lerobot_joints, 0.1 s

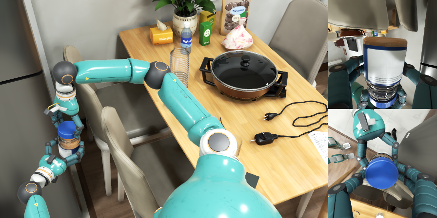R joints 114 63 -67 81 -80 96 -121, 583 -193 1052, 11 9 -99, 97 -22 9, 64, tips 0 -43 145, 12 37 146, -12 39 147. L joints 76 14 -30 64 -70 49 14, 587 -192 979, 5 -100 -6, 99 4 13, 69, tips 0 46 145, 12 -40 146, -12 -40 146. Torso joints 422. Camera -60 474 1955, 29 -67 -68, -92 -39 0
{"right_j1.pos": 114.1, "right_j2.pos": 62.6, "right_j3.pos": -67.2, "right_j4.pos": 81.5, "right_j5.pos": -80.2, "right_j6.pos": 96.1, "right_j7.pos": -121.0, "right_grip.pos": 51, "right_thumb_x.pos": 0.0, "right_thumb_y.pos": -43.1, "right_thumb_z.pos": 145.2, "right_index_x.pos": 11.5, "right_index_y.pos": 37.4, "right_index_z.pos": 146.5, "right_middle_x.pos": -11.5, "right_middle_y.pos": 38.8, "right_middle_z.pos": 146.6, "left_j1.pos": 75.8, "left_j2.pos": 13.9, "left_j3.pos": -29.6, "left_j4.pos": 64.1, "left_j5.pos": -70.2, "left_j6.pos": 48.7, "left_j7.pos": 14.5, "left_grip.pos": 55, "left_thumb_x.pos": 0.0, "left_thumb_y.pos": 46.1, "left_thumb_z.pos": 145.2, "left_index_x.pos": 11.5, "left_index_y.pos": -39.7, "left_index_z.pos": 146.5, "left_middle_x.pos": -11.5, "left_middle_y.pos": -40.0, "left_middle_z.pos": 146.4, "t1.pos": 421.5}

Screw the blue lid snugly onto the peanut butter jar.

{"right_j1.pos": 113.0, "right_j2.pos": 62.5, "right_j3.pos": -66.4, "right_j4.pos": 80.8, "right_j5.pos": -79.6, "right_j6.pos": 95.6, "right_j7.pos": -128.1, "right_grip.pos": 39, "right_thumb_x.pos": 0.0, "right_thumb_y.pos": -15.1, "right_thumb_z.pos": 139.4, "right_index_x.pos": 11.5, "right_index_y.pos": 16.6, "right_index_z.pos": 142.5, "right_middle_x.pos": -11.5, "right_middle_y.pos": 15.7, "right_middle_z.pos": 142.4, "left_j1.pos": 75.8, "left_j2.pos": 14.0, "left_j3.pos": -29.7, "left_j4.pos": 64.2, "left_j5.pos": -70.2, "left_j6.pos": 48.7, "left_j7.pos": 14.6, "left_grip.pos": 43, "left_thumb_x.pos": 0.0, "left_thumb_y.pos": 17.5, "left_thumb_z.pos": 140.3, "left_index_x.pos": 11.5, "left_index_y.pos": -16.9, "left_index_z.pos": 142.4, "left_middle_x.pos": -11.5, "left_middle_y.pos": -17.2, "left_middle_z.pos": 142.4, "t1.pos": 421.7}
